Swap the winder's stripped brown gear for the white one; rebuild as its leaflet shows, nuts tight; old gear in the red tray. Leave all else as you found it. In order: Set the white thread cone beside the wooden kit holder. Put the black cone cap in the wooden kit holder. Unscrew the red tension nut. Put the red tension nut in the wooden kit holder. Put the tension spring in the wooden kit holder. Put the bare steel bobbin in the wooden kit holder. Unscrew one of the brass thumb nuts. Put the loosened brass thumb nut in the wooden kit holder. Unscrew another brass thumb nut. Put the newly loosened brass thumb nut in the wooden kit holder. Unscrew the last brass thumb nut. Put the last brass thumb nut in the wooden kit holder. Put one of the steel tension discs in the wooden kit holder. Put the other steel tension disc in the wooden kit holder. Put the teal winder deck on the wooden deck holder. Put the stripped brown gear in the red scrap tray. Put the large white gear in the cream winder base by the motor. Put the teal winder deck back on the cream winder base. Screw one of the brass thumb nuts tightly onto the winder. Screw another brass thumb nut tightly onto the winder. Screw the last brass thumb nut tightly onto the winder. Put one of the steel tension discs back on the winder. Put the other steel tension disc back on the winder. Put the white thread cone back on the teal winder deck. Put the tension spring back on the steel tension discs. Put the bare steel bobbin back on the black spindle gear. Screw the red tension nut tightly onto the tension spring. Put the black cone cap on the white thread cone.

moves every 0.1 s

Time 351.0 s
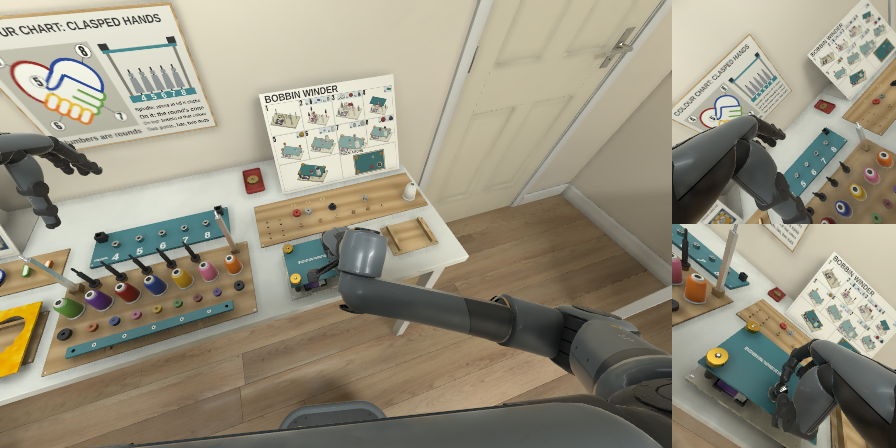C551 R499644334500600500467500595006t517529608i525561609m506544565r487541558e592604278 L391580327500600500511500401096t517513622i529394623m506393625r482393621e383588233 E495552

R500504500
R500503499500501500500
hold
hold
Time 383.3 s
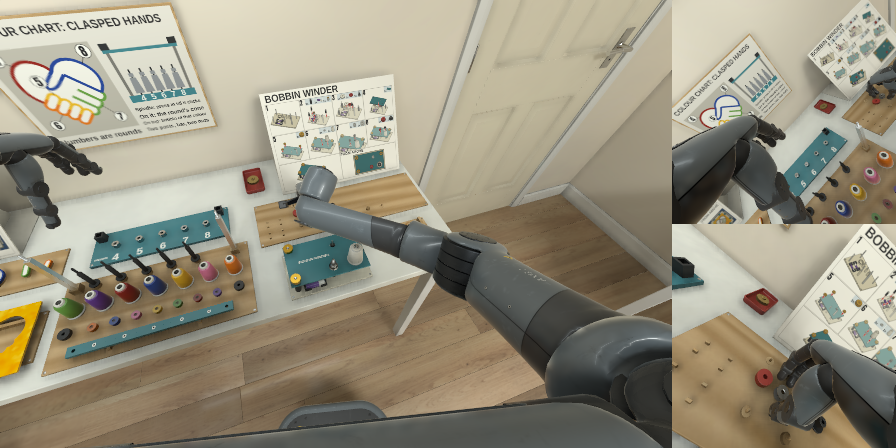C551 R477657386499600500468500595032t516523624i526571624m506571625r487540567e553594303 L391580327500600500511500401096t517513622i529394623m506393625r482393621e383588233 E495552

hold
Rt500503500i500498500m500497500
Rt500509500i499493500m500491500
Rt500511500i499489500m500489500
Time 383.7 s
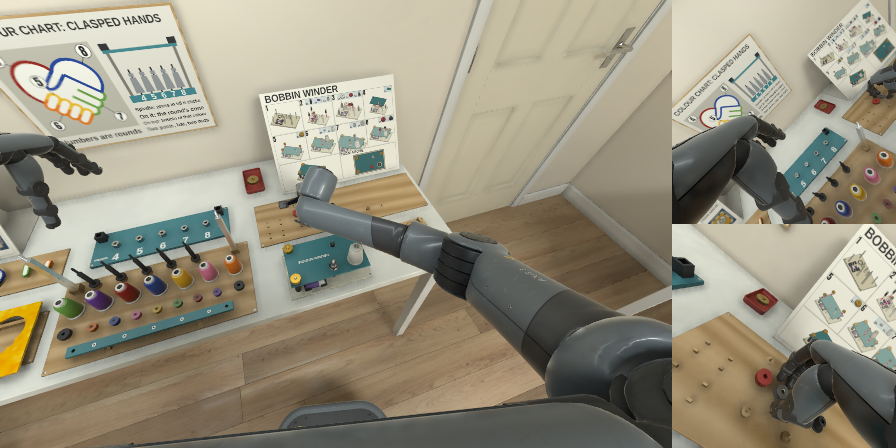C551 R477657386499600500468500595022t516528624i525567625m506565625r487540567e553594303 L391580327500600500511500401096t517513622i529394623m506393625r482393621e383588233 E495552

Rt501505499i500498500m500498499
Rt502521493i499490497m500490496r500500498
Rt505535483i499483493m500483491r500500497
Rt506542475i498476490m500477488
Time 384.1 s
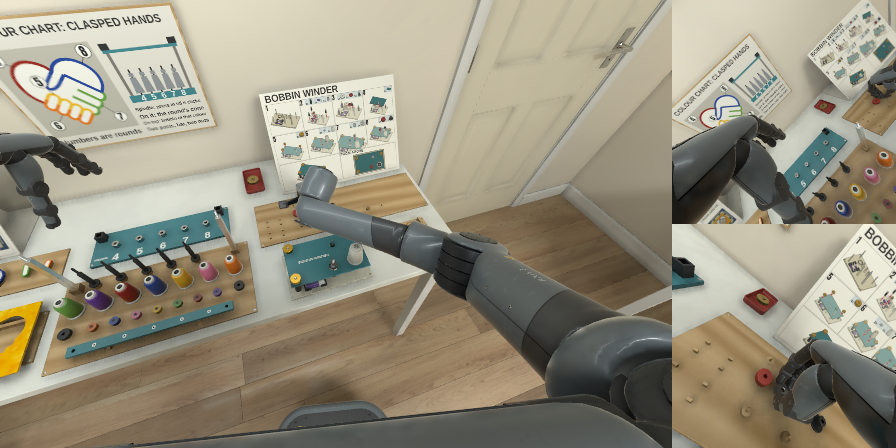C551 R477657386499600500468500595009t517536622i525563624m506561624r487540564e553594303 L391580327500600500511500401096t517513622i529394623m506393625r482393621e383588233 E495552

Rt506541475i498476489r500500497
Rt506539477r500500497
Rt507537479i498477490r500500497
Rt507534482i498479492m500479489r500500497
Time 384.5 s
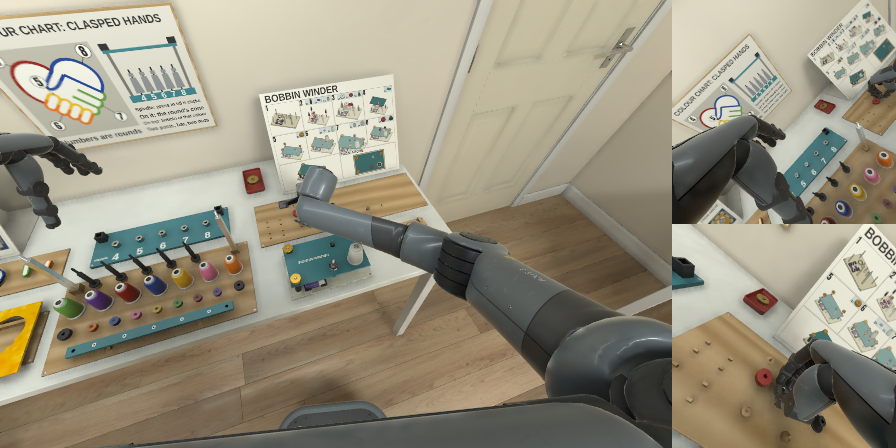C551 R477657386499600500468500595009t515537622i525563624m506562624r487540561e553594303 L391580327500600500511500401096t517513622i529394623m506393625r482393621e383588233 E495552

R500499500t506530485i499482493m500482491r500500497
R500492500t506527487i499484494m500484492
R501483500t505525489i499485495r500501498
R502475498t504523490m500485493
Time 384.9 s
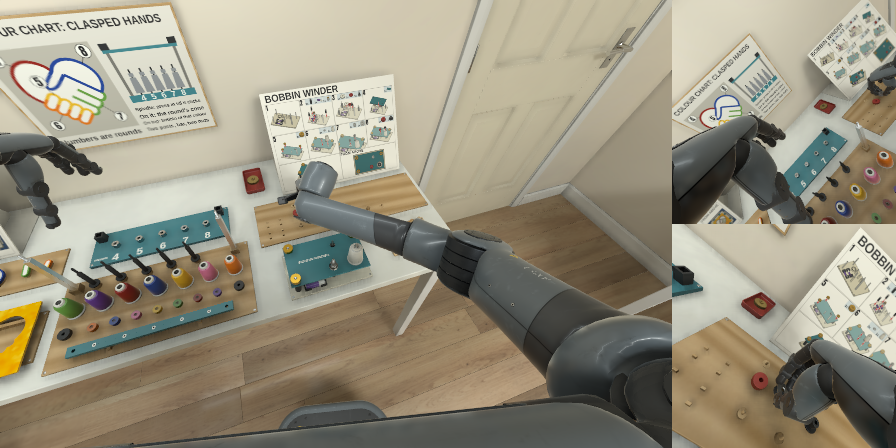C551 R478652386499600500468500595009t517536622i525563624m506561624r487541558e554593303 L392580327500600500511500401096t517513622i529394623m506393625r482393621e383588233 E495552

R504472493i499485495m500486494r500501499e517494504
R511473481t503522491m500487494r500501499
R518476470r500501499
R522480463r500501499
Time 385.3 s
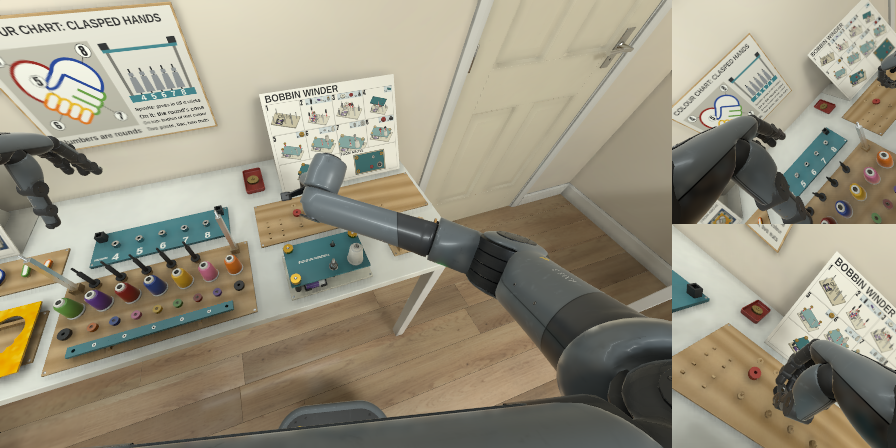C551 R483640376499600501468499595010t517536622i525563624m506561624r487542557e566593303 L392580327500600499511499401096t517513622i529394623m506393625r482393621e383588233 E495552

R523483459
R523484459
R522486459t503524490i499486495e534502484
R523489460e532500483
